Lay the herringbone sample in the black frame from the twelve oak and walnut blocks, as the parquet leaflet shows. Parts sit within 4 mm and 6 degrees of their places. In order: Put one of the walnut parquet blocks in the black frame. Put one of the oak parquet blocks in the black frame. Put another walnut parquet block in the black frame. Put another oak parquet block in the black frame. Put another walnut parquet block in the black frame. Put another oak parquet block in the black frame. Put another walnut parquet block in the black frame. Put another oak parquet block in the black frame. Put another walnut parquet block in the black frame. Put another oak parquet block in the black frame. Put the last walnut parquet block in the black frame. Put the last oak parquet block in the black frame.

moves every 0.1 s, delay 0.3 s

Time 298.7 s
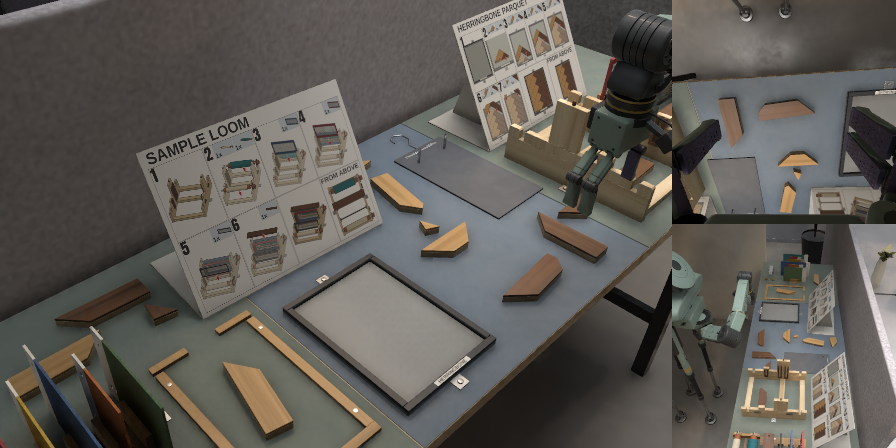C538 R603653464500600500422500438120e672623514

hold
B502502500
B508507501
B516514503
B525521505
B532527506
B538532506
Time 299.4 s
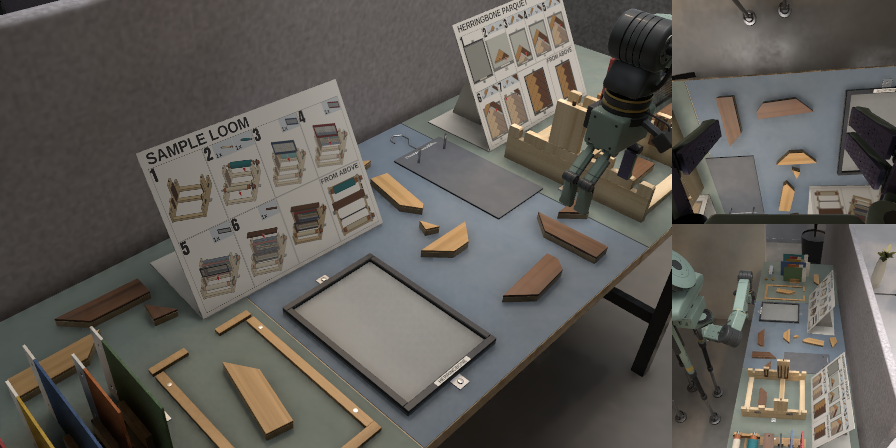C538 R601653464500600500422500438120e670623514

B542536507
B545539508
B547541509
B547541509
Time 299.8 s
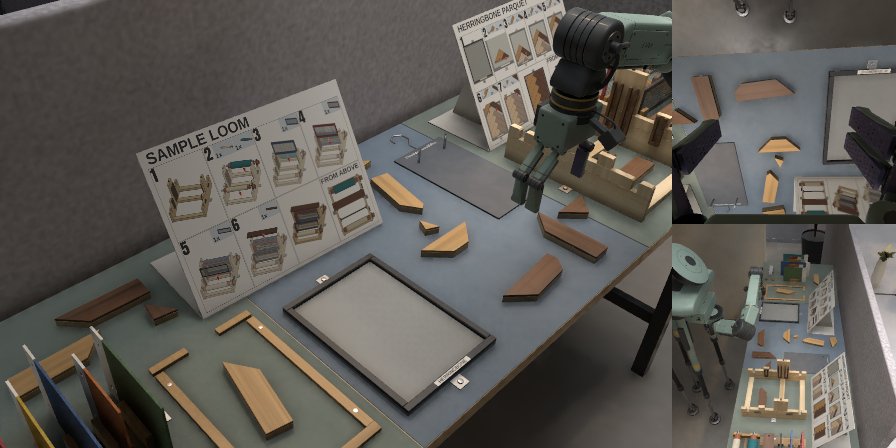C538 R581653466500600500423500436120e651623517

B545539508
B543537507
B540534507
B534529506
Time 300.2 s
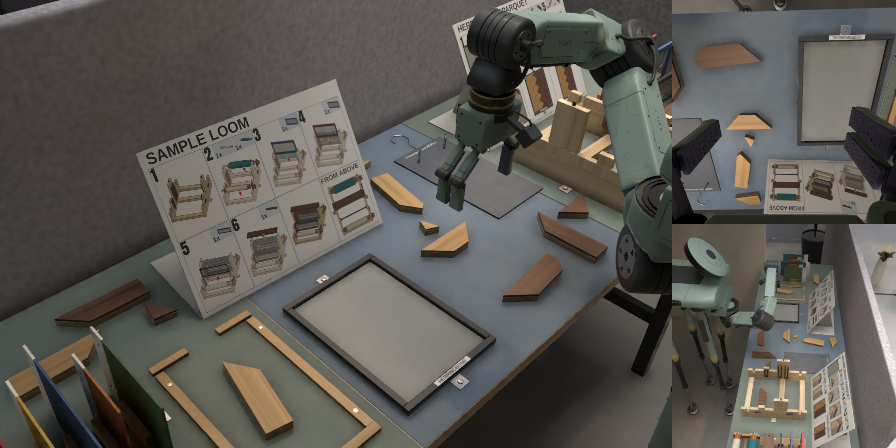C538 R552653467500600500425500434120e622623520

B527523505
B520517504
B511510502
hold
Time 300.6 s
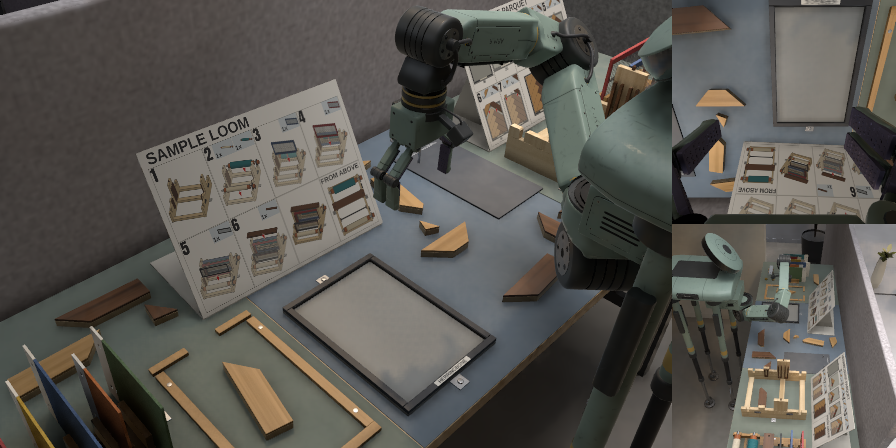C538 R530654468500600500426500433120e597623523

hold
hold
hold
hold
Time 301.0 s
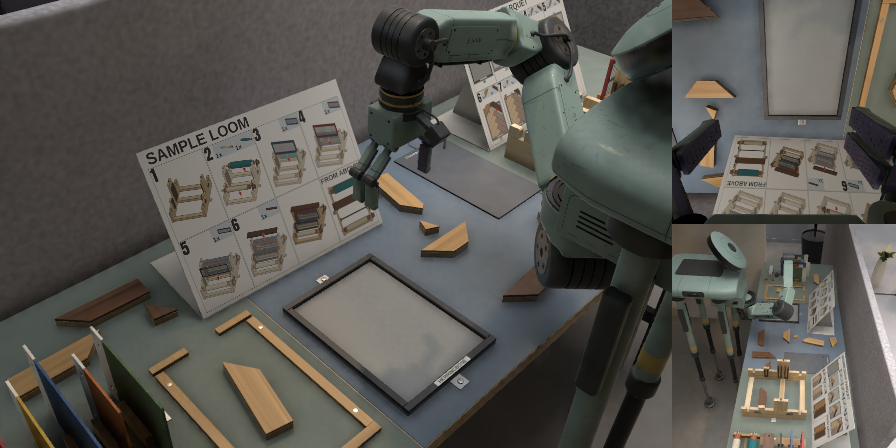C538 R524653468500600500426500432120e589623523

hold
R493503498500499500460
R484507496500497500460
R471512493500495500460
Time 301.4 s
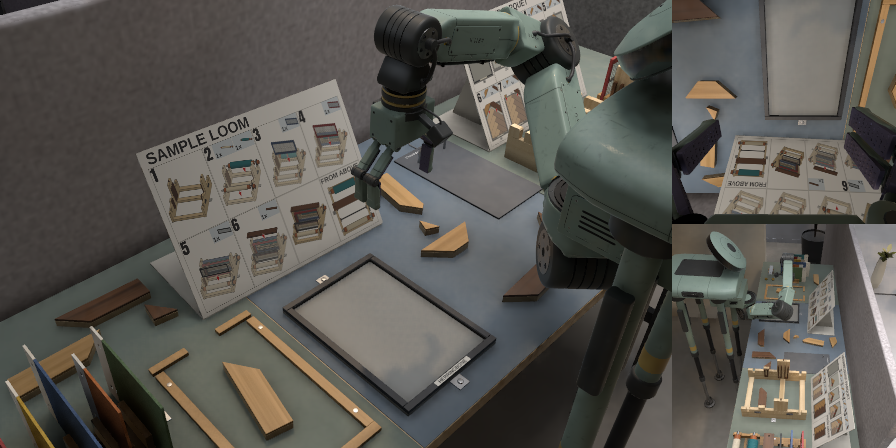C538 R524653468500600500426500432120e589623523

R460516490500493500460
R455518488500492500460
R452519487500492501460e448515494
R451520487500492501460e448520493
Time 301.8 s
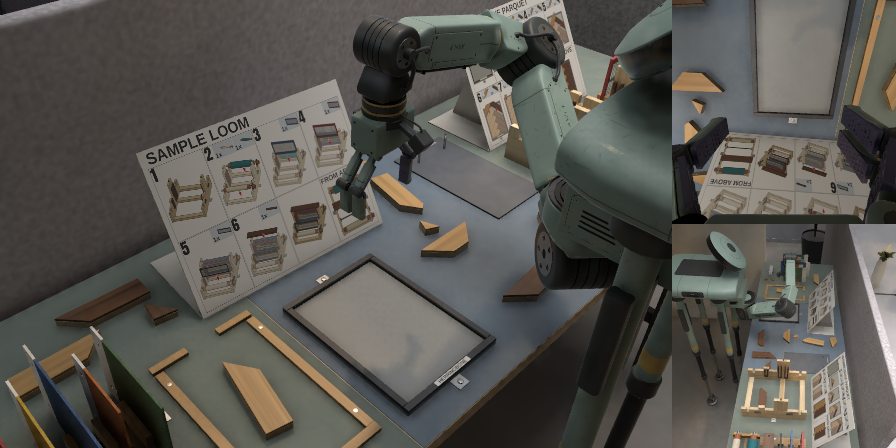C538 R515657466500600500430500429105e582623523

R451520488500492501466
R451519488500492501500
R451519487500492502500
R452520488500492502500
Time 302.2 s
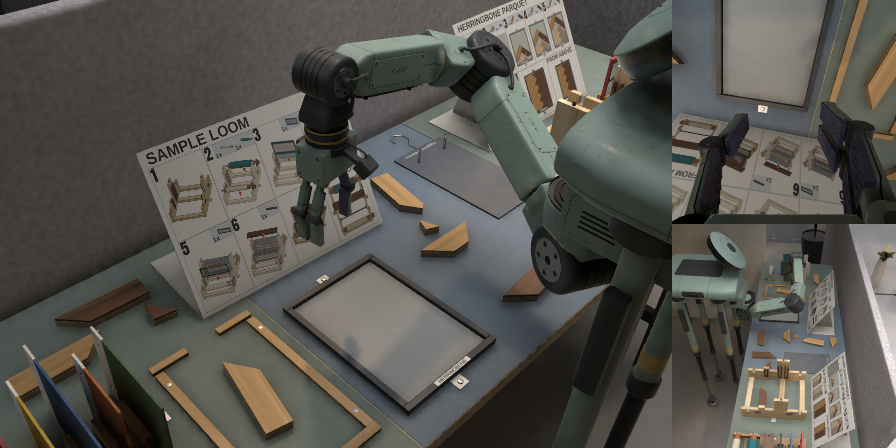C538 R497664461501600500438501421073e561627520

R452520488500491501500
R452519487500491501500
R451520487500492502500
R451520488500492502500e468508472
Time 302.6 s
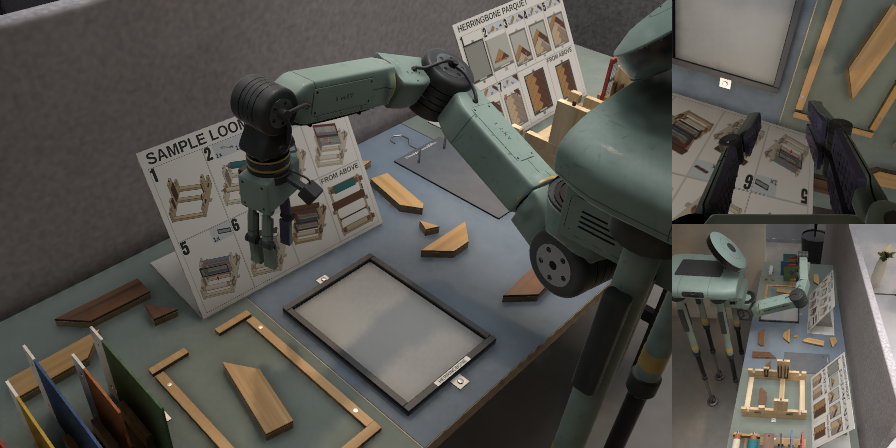C538 R474674455501600500449500414048e544632512

R451520489500492501500e470507469
R450520492500491501500
R451521498500491502500
R454521507500491502500
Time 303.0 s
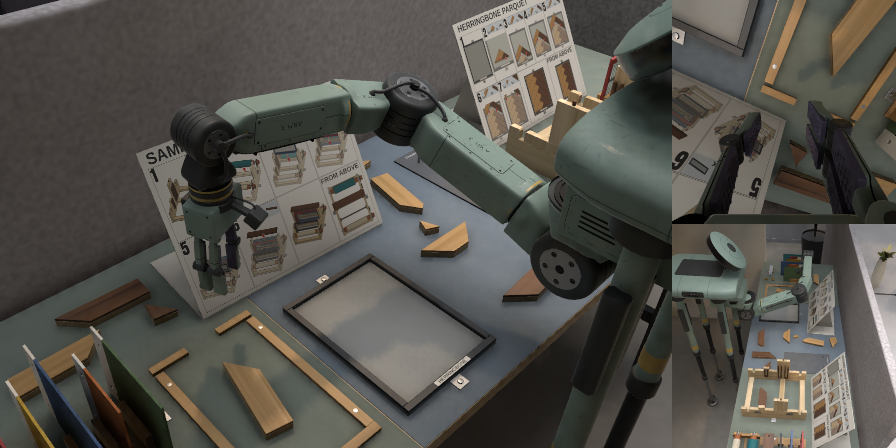C538 R453682450501600500461500408048e528637501

R459519514501491502500
R467516518501492501500
R478511517500495501500
R489506511500497501500
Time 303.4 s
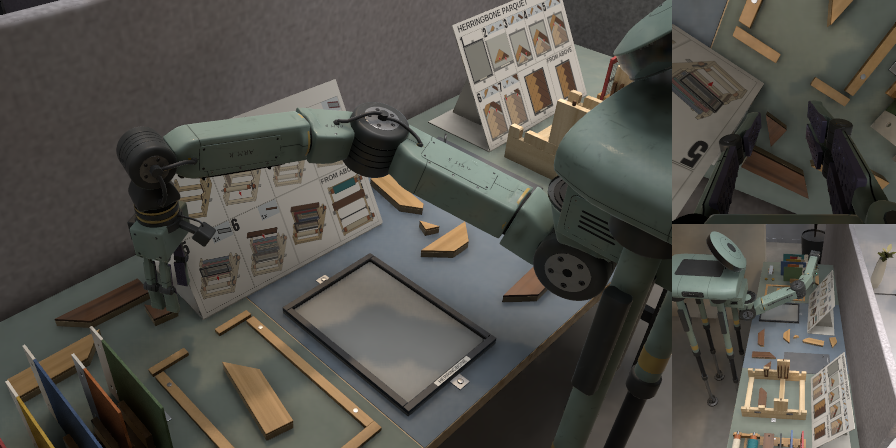C538 R433691450501600499473500404048e516644487

R495502506
hold
hold
hold
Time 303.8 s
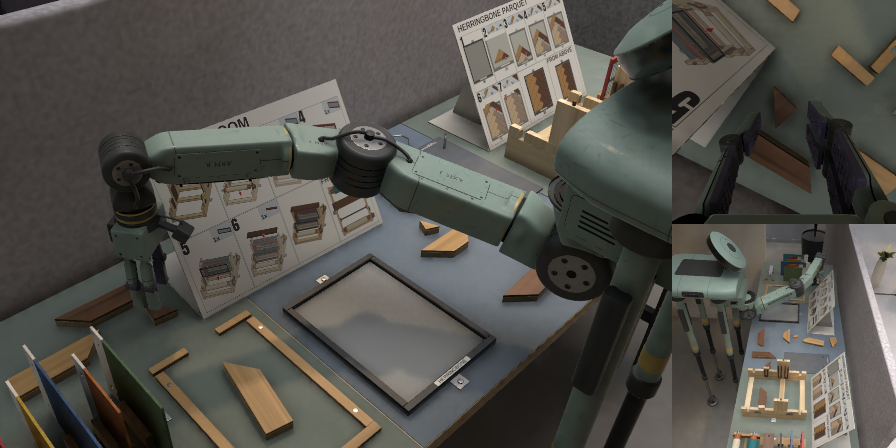C538 R425695456501600500480500402048e511648479

R500500500
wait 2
R500507499
R499515497
R499521497
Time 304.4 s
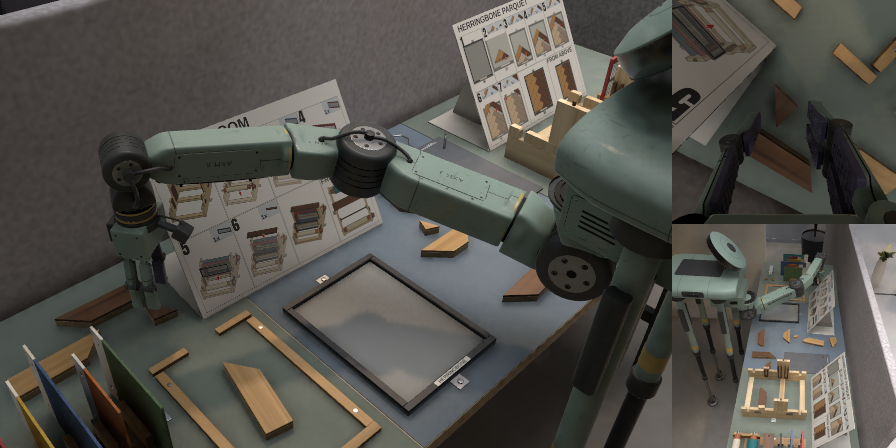C538 R425695456500600500480500402048e511648479

R500522498
R500518500500499501500
R500514500
R500507500500500500500
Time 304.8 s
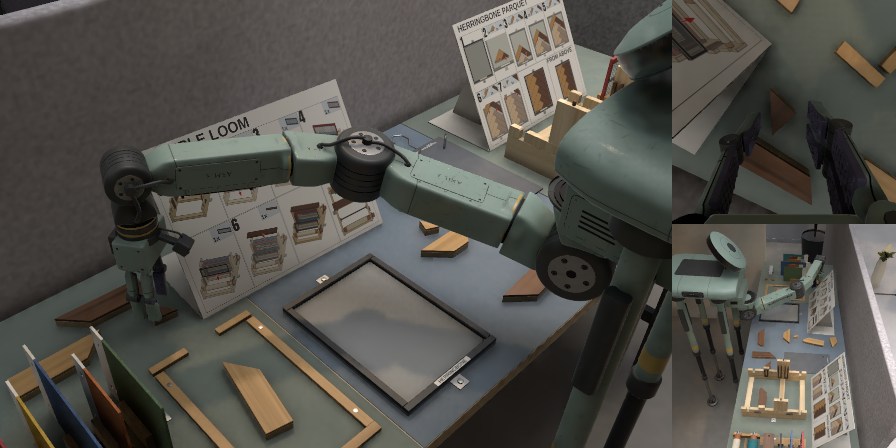C538 R424702455500600500480500402048e511651480

hold
R500500500
R500500500500500500467
hold
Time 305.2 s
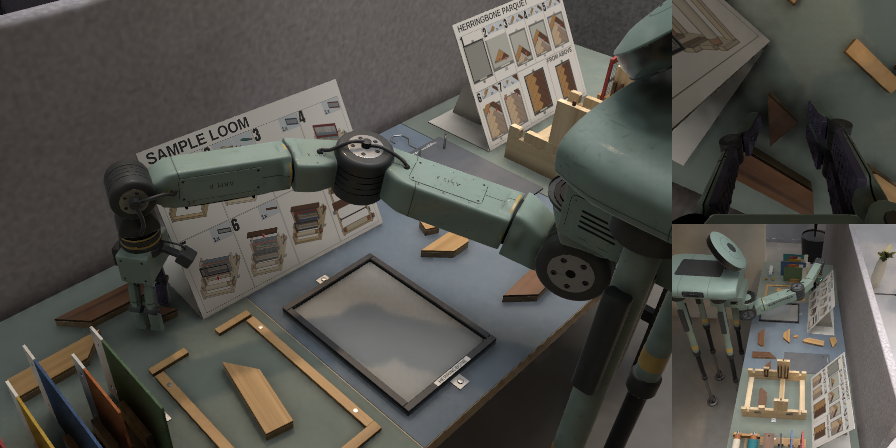C538 R424707455500600500481500402048e511653481

R500500500
hold
hold
hold
hold
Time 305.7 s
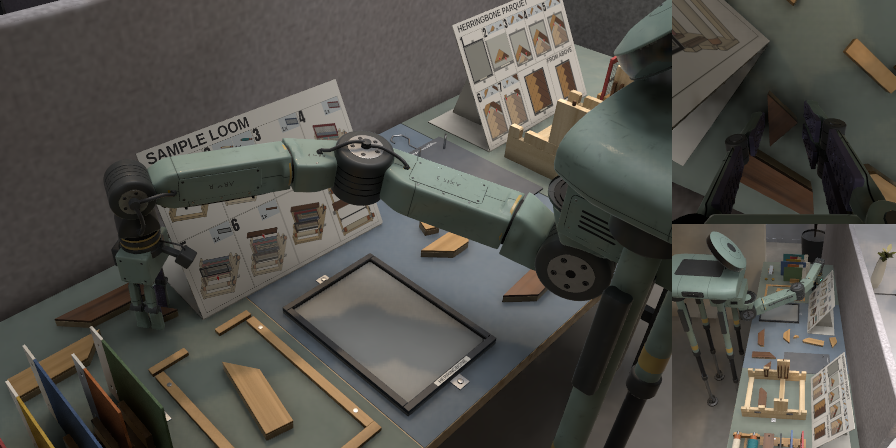C538 R424707455500600500481500402037e511653481

hold
hold
hold
hold
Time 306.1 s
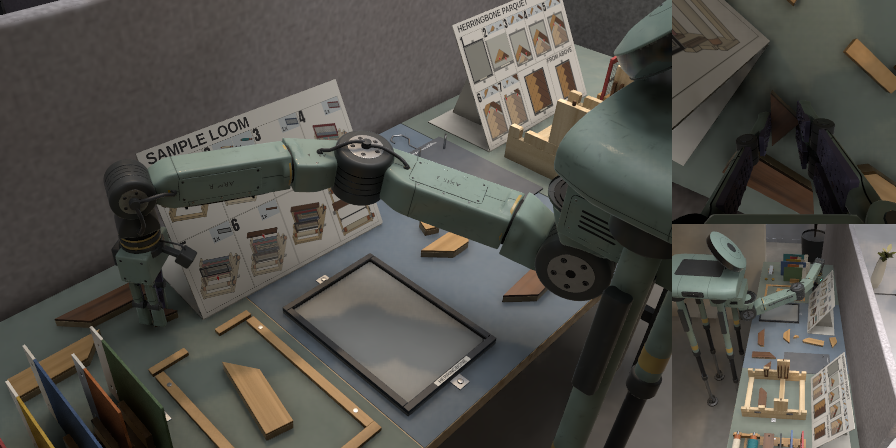C538 R424707455500600500481500402026e511653481

hold
R500492500
R500482500
R502469498500502500500
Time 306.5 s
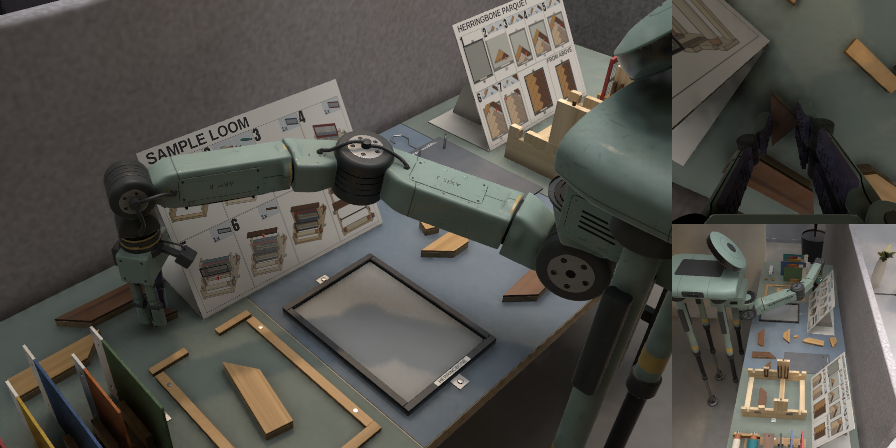C538 R424707455500600500481500402025e511653481

R505462495500505500500
R512467487500512500500
R521479479500520500500
R533492478500528500500
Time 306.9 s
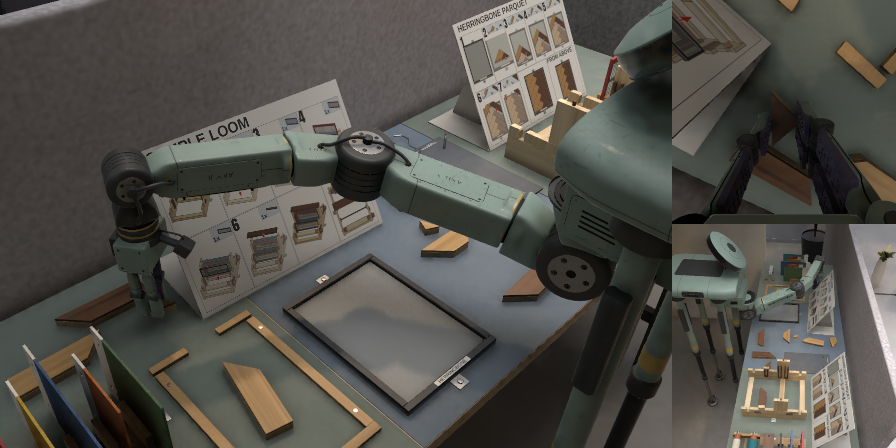C538 R425700455500600500480500402025e511650480

R544498479500534499500
R551500485499536499500
R553500491499535499500
R553500494499534499500
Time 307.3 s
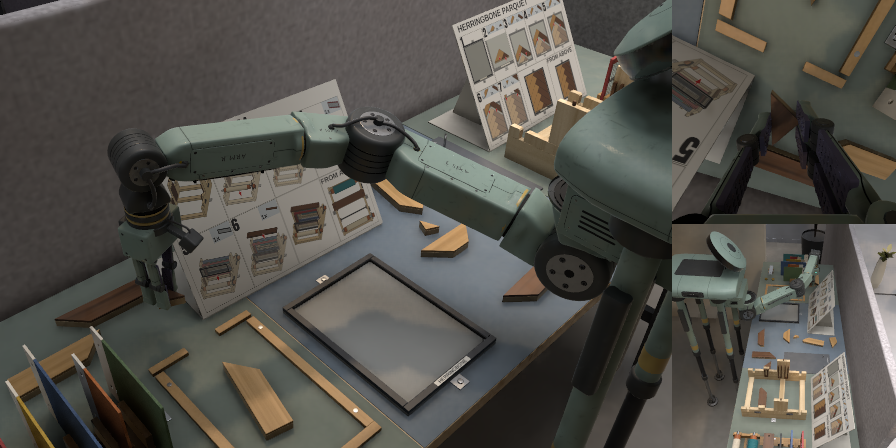C538 R433690447499600501453500411025e515643485

R554500495499533498500
R555500496499533498500e526495526
R555500496499534499500e526497525
R554501496499534499500e525500523
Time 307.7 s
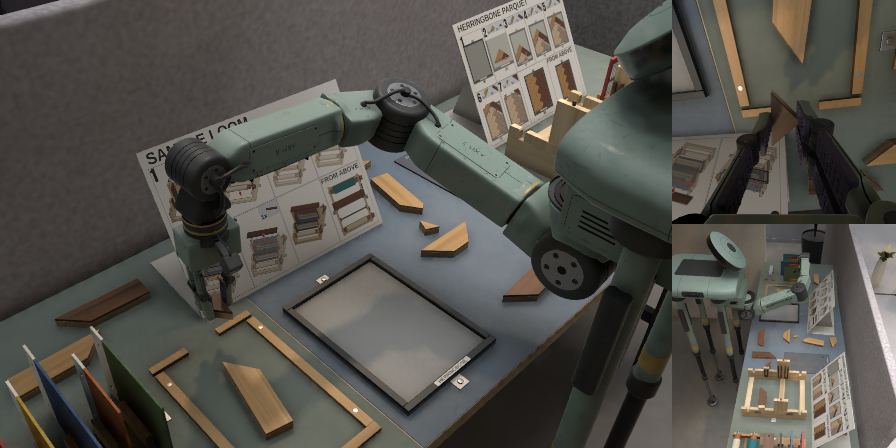C538 R456690443498600501415499447025e526638499

R553500496499533499500e523502520
R554500496499534499500e524499518
R554500496500534499500e521503517
R554500496500534498500e522499514
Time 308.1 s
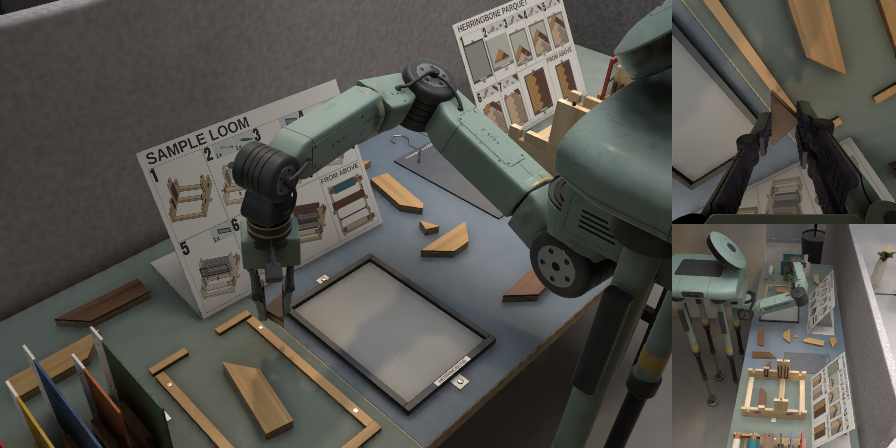C538 R479690441499600501400499493025e538635509

R553501496499533499500e522500513
R547500496499529499500e517503511
R538500497500523499500e514500508
R526501498500516498500e512495504
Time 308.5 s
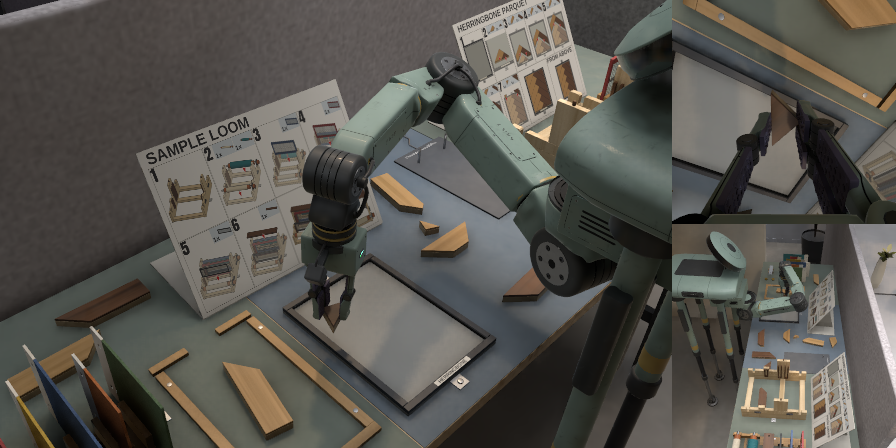C538 R499690439499600501407499536025e548635517

R516500498499510499500
R507500499499505499500
hold
R500500500
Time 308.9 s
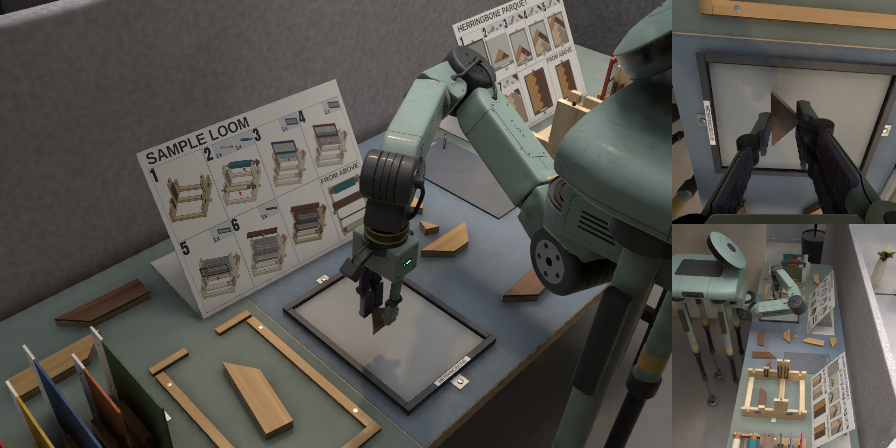C538 R519690438500600501429499571025e555634520

hold
hold
hold
B496497500
B486490500
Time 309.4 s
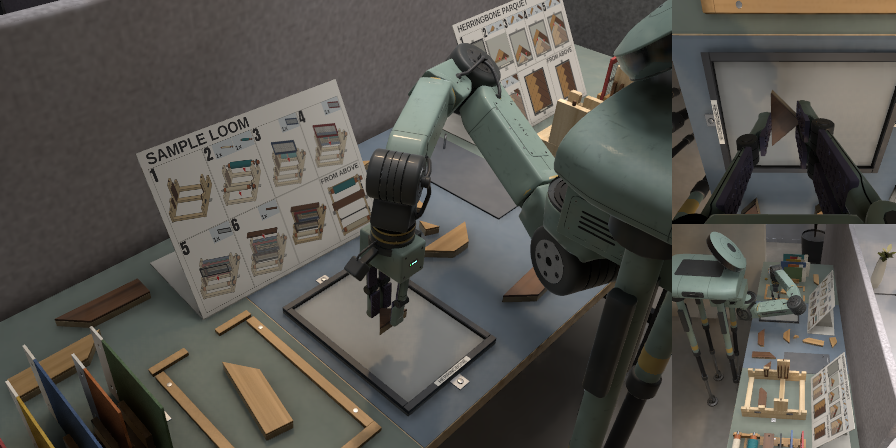C538 R521690438500600500433500574025e556633521

B473481500
B464474501
B462472501
B467476500
B478485500
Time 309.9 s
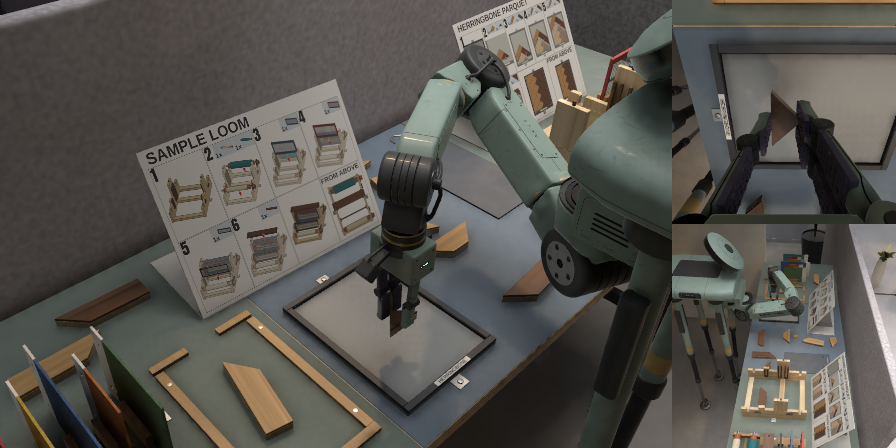C538 R525690437501600500433501574025e563634519

hold
hold
hold
hold
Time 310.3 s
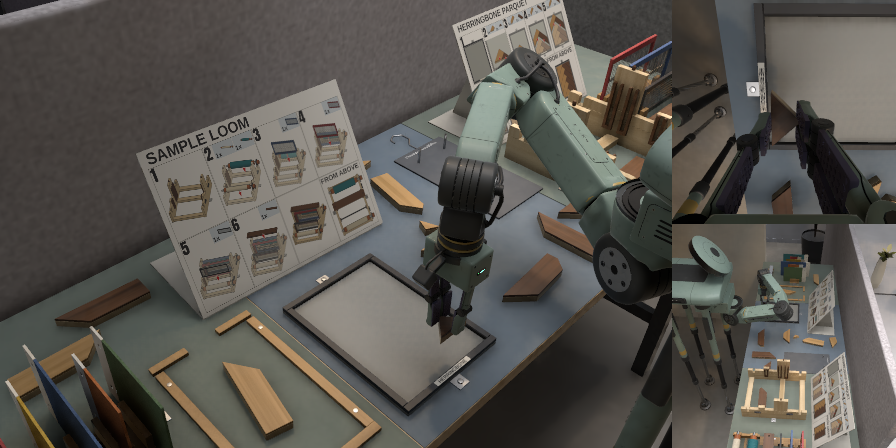C538 R545689433500600500432500574025e580633516

hold
hold
R500505500
R501511500
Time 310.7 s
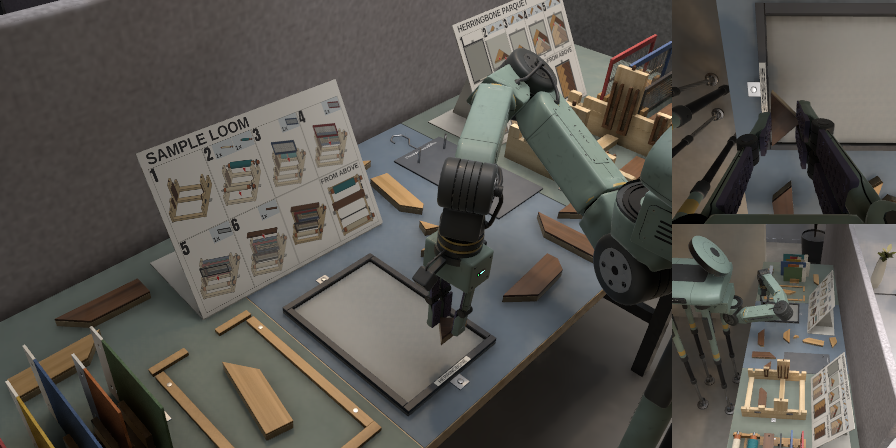C538 R544690433501600500432500574025e579634515

R501514501
R500515501
R500510500
R500505500
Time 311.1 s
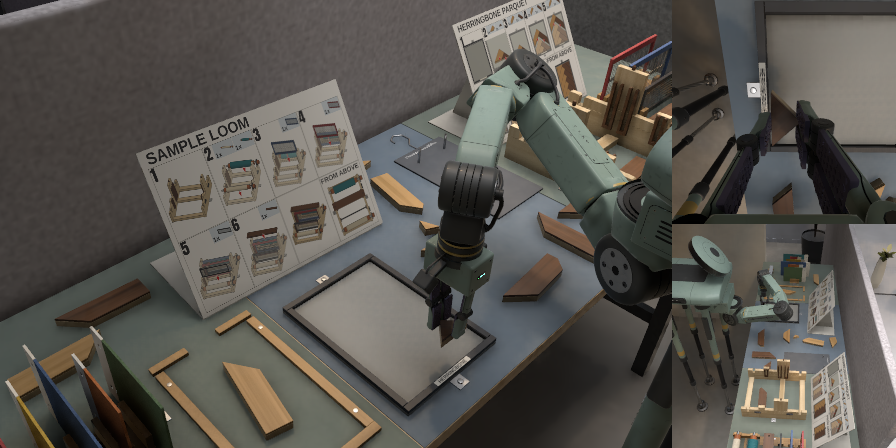C538 R544691432500600500432500574025e579634516

hold
R500501500
hold
hold
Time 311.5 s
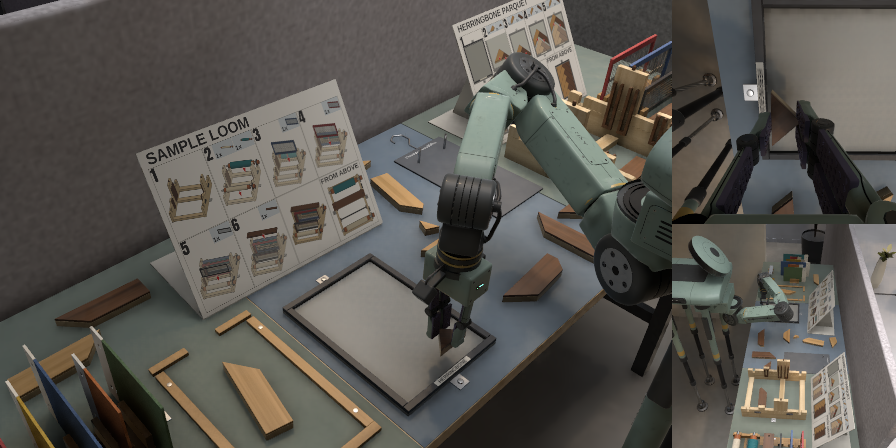C538 R544696433500600500432500574025e579636516

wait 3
R501504499
R503509498
R503512497
R502511497500500501500
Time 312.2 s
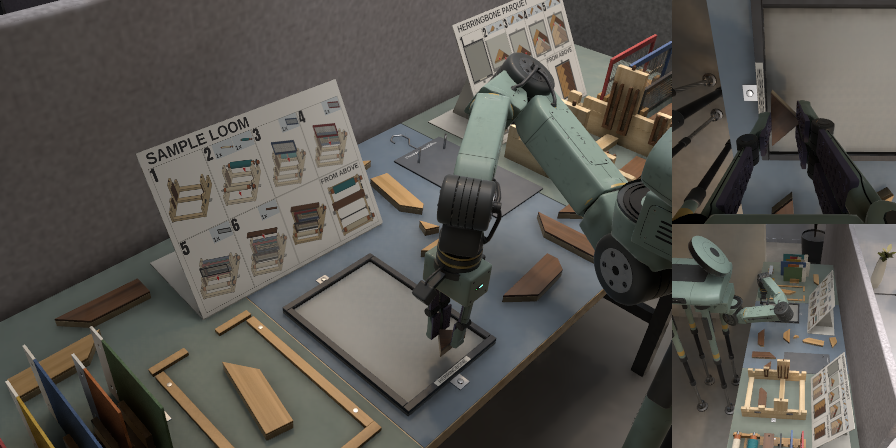C538 R544697433500600500432500574025e579636516

R501511498
R501510499
R500507499
R501504499
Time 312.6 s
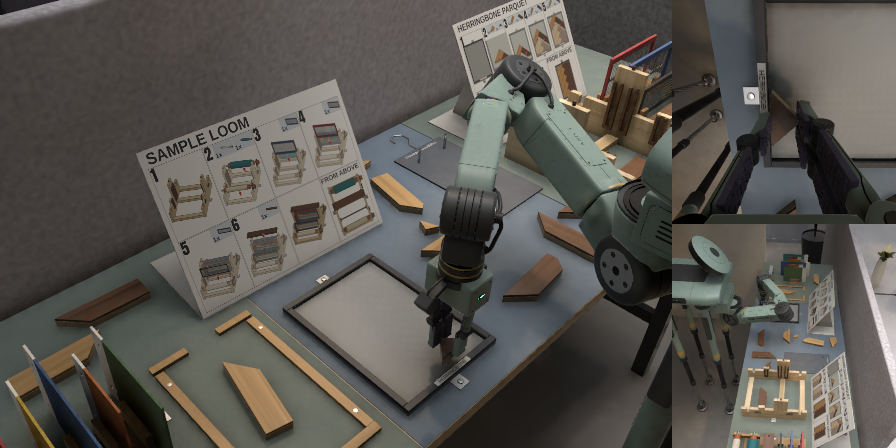C538 R545701432500600500432500574025e578637516

R501503499
R501502500
R501502500
R500502500
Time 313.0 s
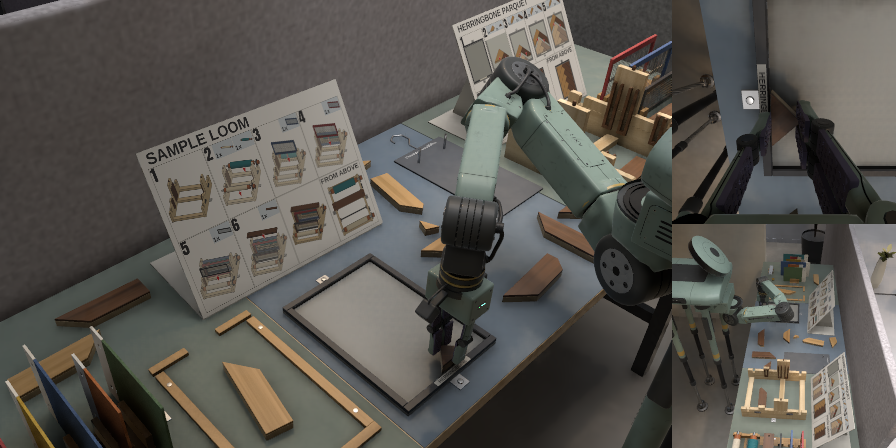C538 R545704431500600500432500574025e577638516

hold
R500501500
hold
hold
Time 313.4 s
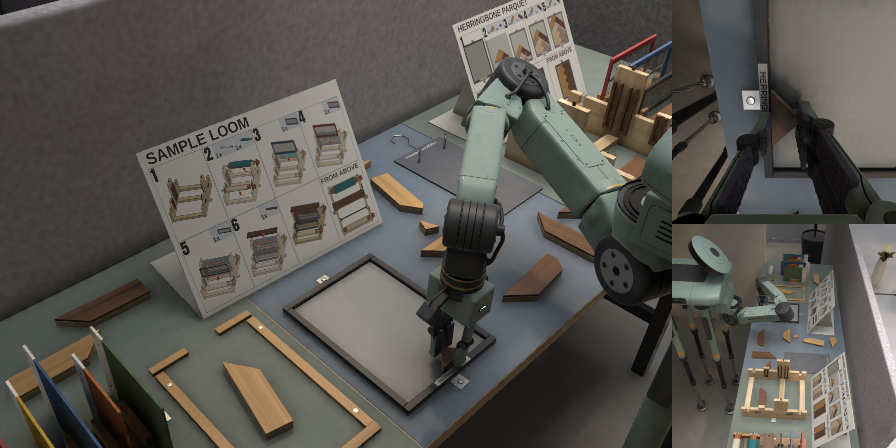C538 R546705431500600500432500574025e576638516

R500500500500500500513
hold
hold
hold
hold
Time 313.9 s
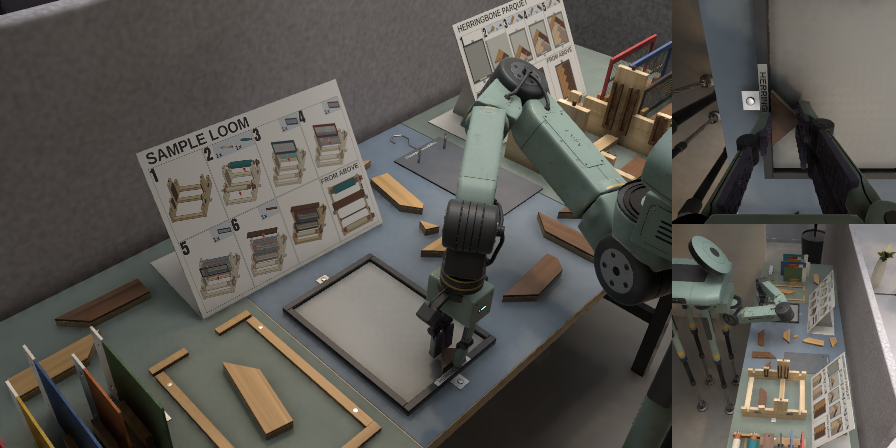C538 R546705431500600500432500574026e576638516

hold
R500499500
R500492500
R500483502
R500471508500503500500
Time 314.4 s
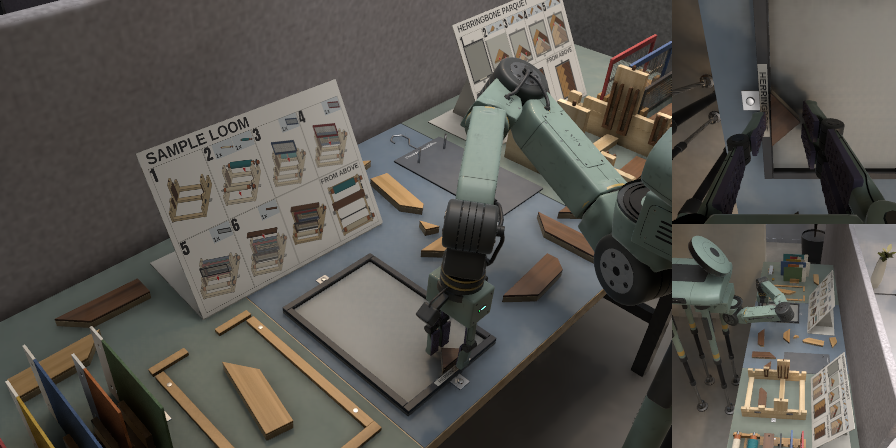C538 R546705431500600500432500574038e576638516

R499464515500507500524
R498471528500515499500
R497483541500523499500
R497494550500529500500
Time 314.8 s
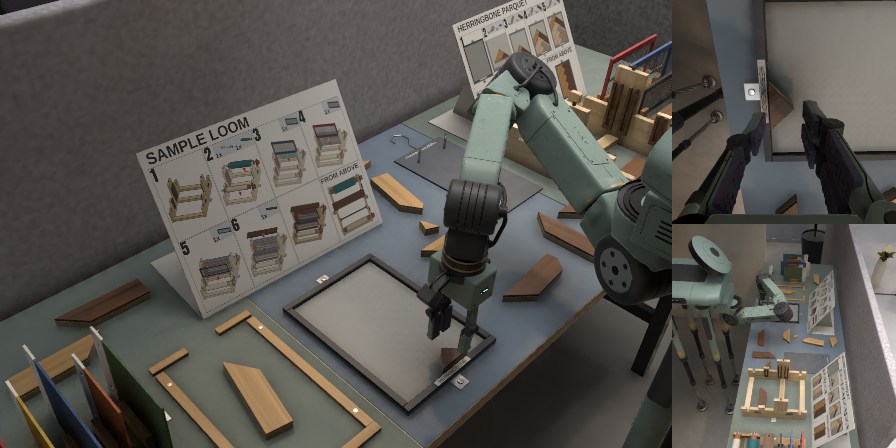C538 R546696433499600500435499576038e580635516

R497498554500531500500e551506514
R497500554500531500500e546506509
R497501554501531499500e542503505
R497500555501532499500
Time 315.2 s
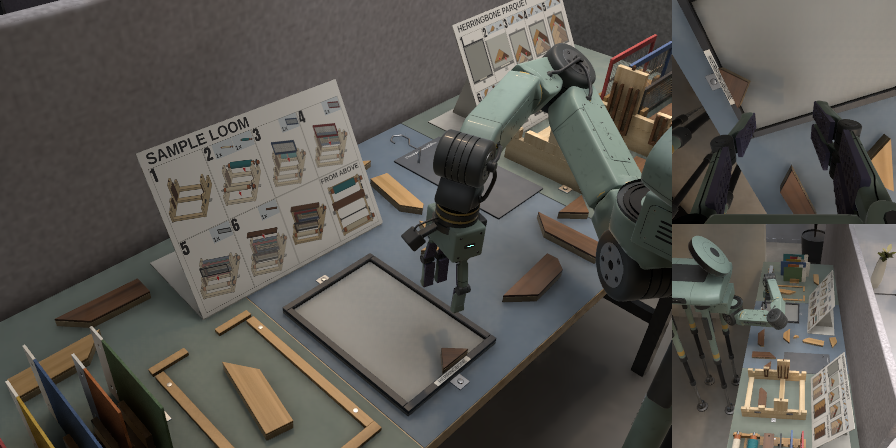C538 R544690452500600500466500594062e597634522

R497500555501532500500
R497500555501532500500
R497500556501532500500
R496500554501531500500
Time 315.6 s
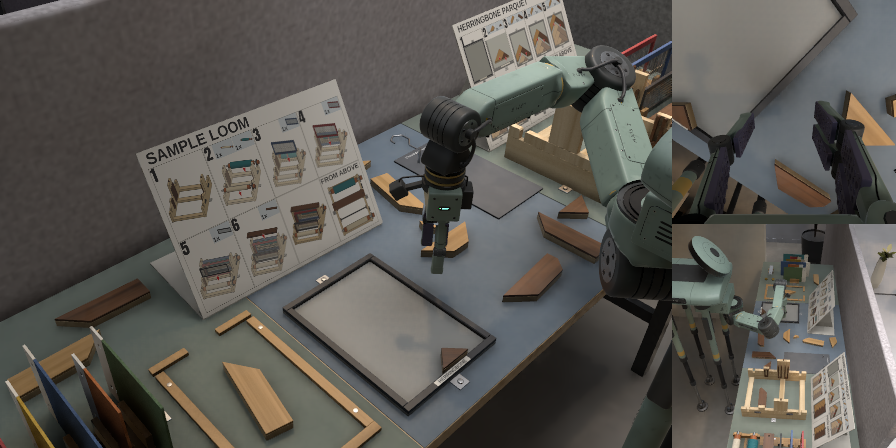C538 R543690472500600499506501600062e616636525

R496500554501531500500
R496500554501532500500
R496500555501532500500
R493501554501532500500e498508504
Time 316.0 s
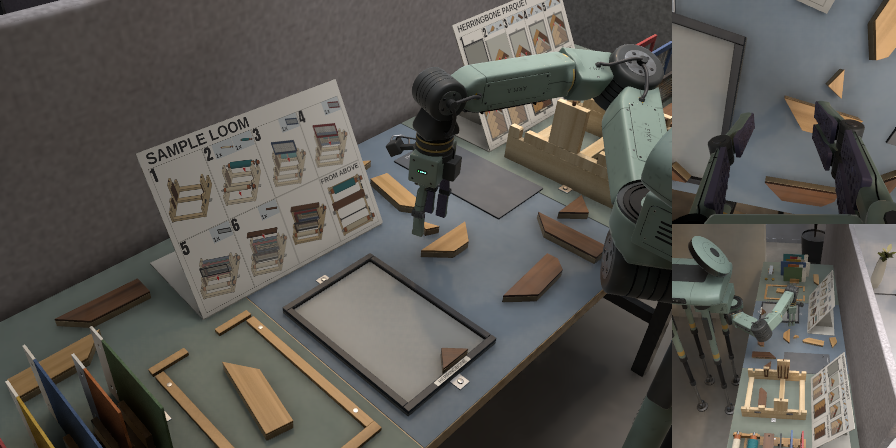C538 R542690499500600499556501583062e628635524

R490502554501533500500e491515508
R484504551501533500500e483509506
R478504549501533500500e474503504
R471504545502533500500
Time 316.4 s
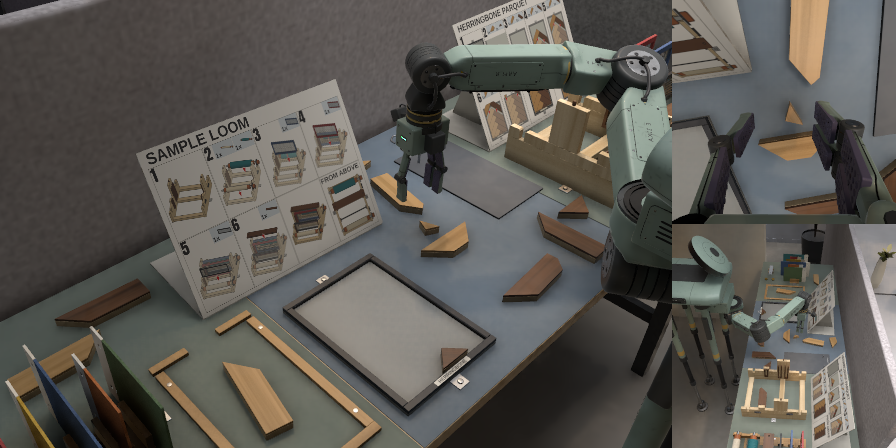C538 R540690522500600499588500547062e630636523

R466506543502533500500
R463507541501532500500
R463507539501532501500
R464506536502530501500
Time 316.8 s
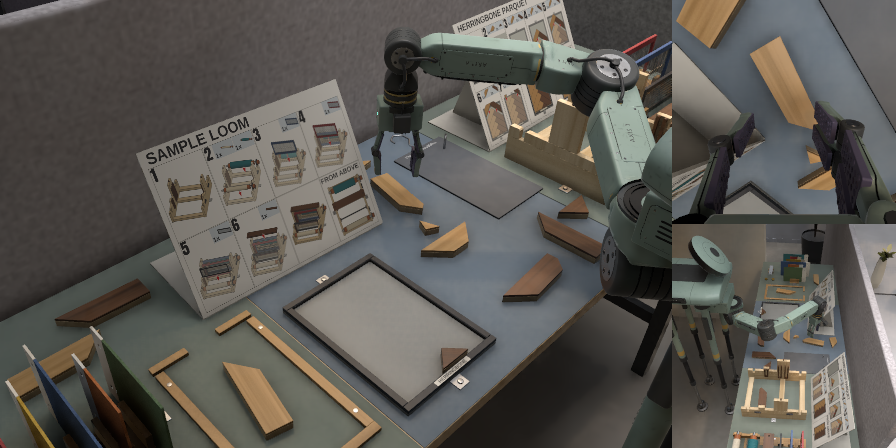C538 R531691541501600499600499505062e620638526

R466505534502527500500
R473505525501521500500
R481504517501515501500
R489502509502508501500
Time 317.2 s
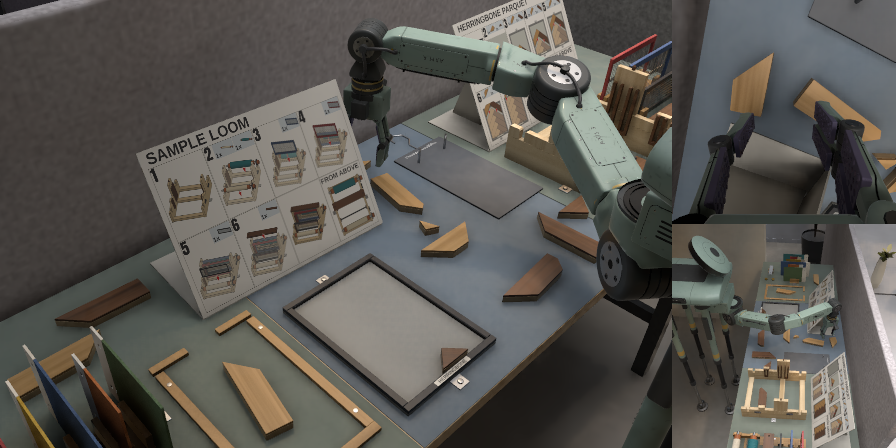C538 R517694558500600499591499458062e599641525

R494500504
R497500501501501500500
hold
hold
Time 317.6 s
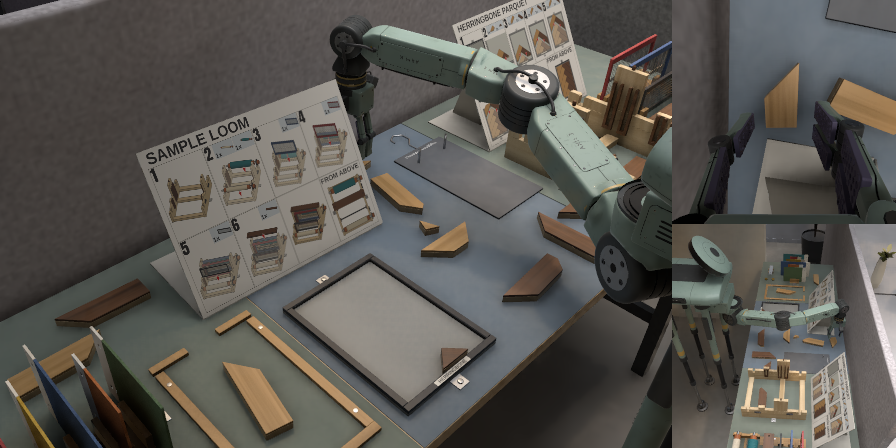C538 R508695567500600499578499438062e586644522

hold
hold
R499507499
R499515498500499500500
R499520499
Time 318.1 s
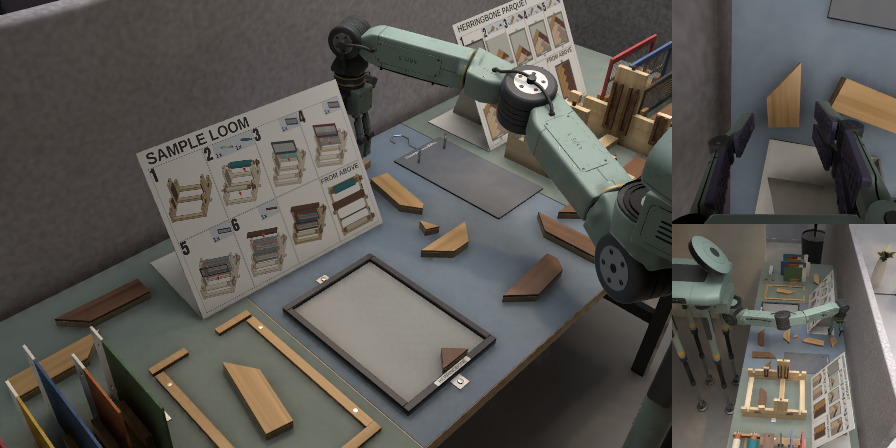C538 R508695567500600500578500437062e585644522

R500520500
R500518499
R500514499
R499508500
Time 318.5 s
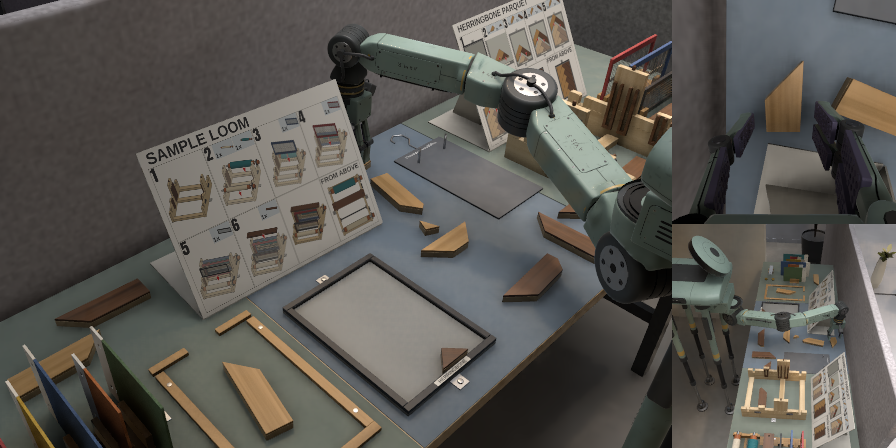C538 R507701567500600500578500438062e586646523

hold
hold
R500499500500500500471
hold
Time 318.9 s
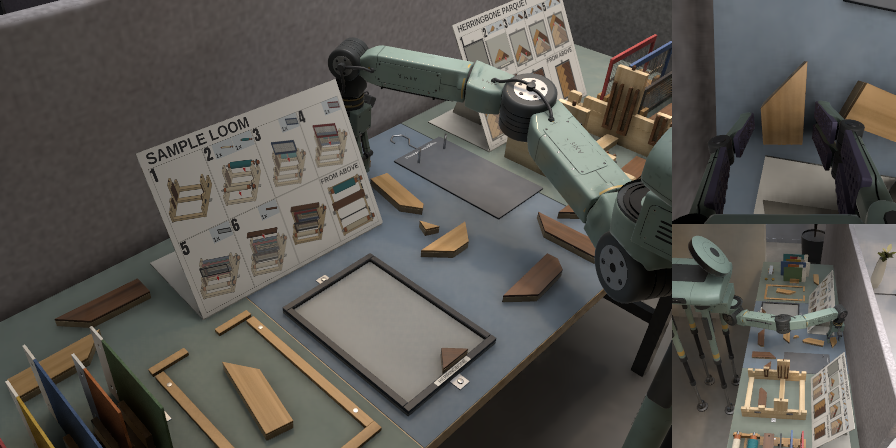C538 R507707567500600500578500438062e587649524

hold
hold
hold
hold
